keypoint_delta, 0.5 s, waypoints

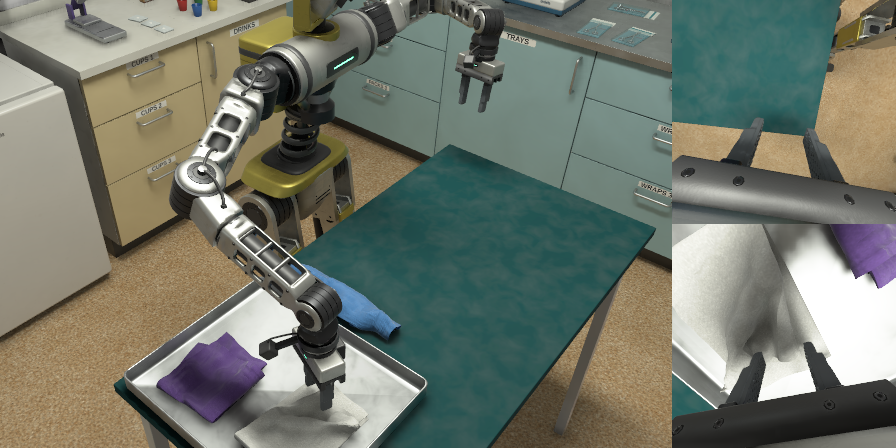R -24 957 743, 0 100 0, -47 0 88, 49. L 356 800 1529, -7 99 -8, -69 1 72, 51. Base. Camera 1003, 0 62 79, 100 -1 0

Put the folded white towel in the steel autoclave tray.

R500519497501501501501500501 L500500500 B500500500
